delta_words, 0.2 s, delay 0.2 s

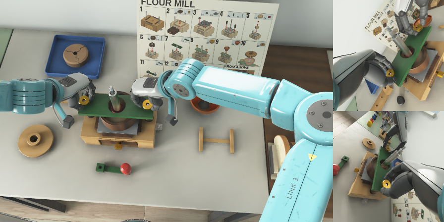R -41 748 363, 1 100 0, -89 1 45, 22, tips 15 28 124, 23 64 125, 6 65 125. L -220 747 373, 0 100 1, -46 1 -89, 22, tips 15 -28 124, 24 -64 126, 6 -66 125. Base. Camera 918, 1 91 42, 100 -2 0

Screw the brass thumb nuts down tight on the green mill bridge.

R right 1 down 1 cw 27 close 15t502518495i499493498m500491497 L down 1 cw 27 close 14t499495499i499504499m500503499
